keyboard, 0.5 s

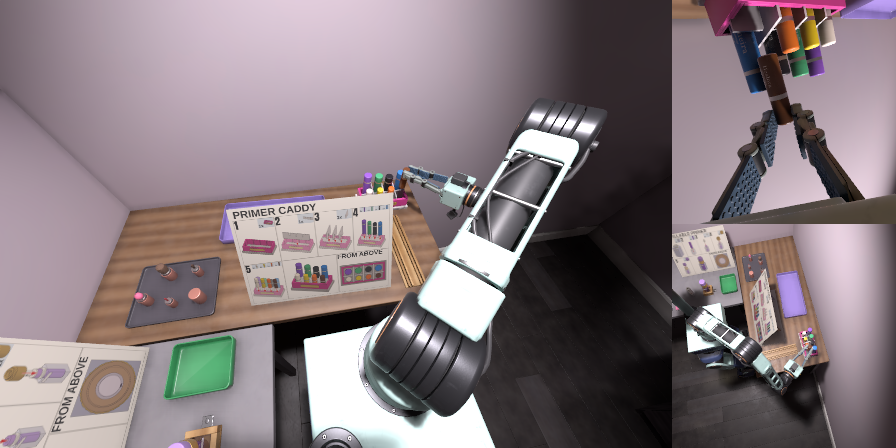R 250 562 616, -75 13 64, -65 0 -76, 21. Base. Head -10 54. Camera 734, 0 81 59, 100 0 0

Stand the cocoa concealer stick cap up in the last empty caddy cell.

> d1 f13 w1 x21
